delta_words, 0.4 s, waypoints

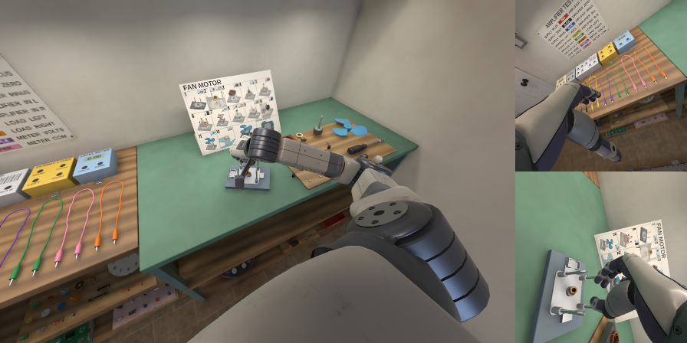R -37 426 454, 21 87 44, -84 -7 54, 24, tips 15 27 124, 23 66 126, 6 66 125, -10 40 66, -21 39 59. L -518 227 -49, 0 100 0, 59 0 -81, 96, tips 15 12 123, 21 -106 124, 4 -106 125, -13 -107 122, -28 -104 102. Base. Camera 531, 0 73 69, 100 0 0

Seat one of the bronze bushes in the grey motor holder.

R left 1 down 18 near 2 tipaway 8 cw 5 tipright 3 close 1t500500500i500500500m500500500l501500501 L right 0 B500500500
